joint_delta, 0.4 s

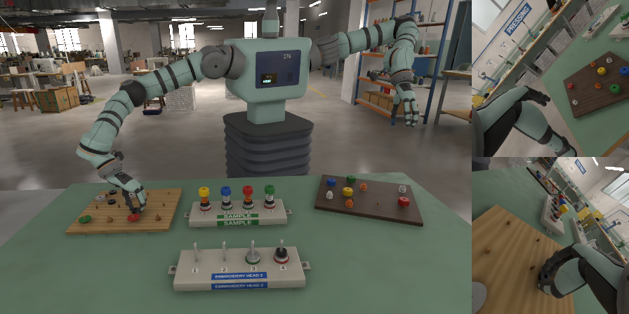R joints -9 74 -3 71 139 -71 -64, 320 -578 24, 0 0 -100, 70 71 0, 16, tips 12 24 104, 21 52 105, 5 53 105. L joints 90 92 -96 130 75 -49 65, 426 259 206, 0 0 -100, -94 34 0, 81, tips 13 10 103, 18 -89 104, 3 -90 105. Torso joints 320. Base. Camera 1086 -541 457, -87 31 -37, 35 94 -3

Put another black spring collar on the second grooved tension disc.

R484520515520511498515485t502512497i498493498m500495498 B500500500
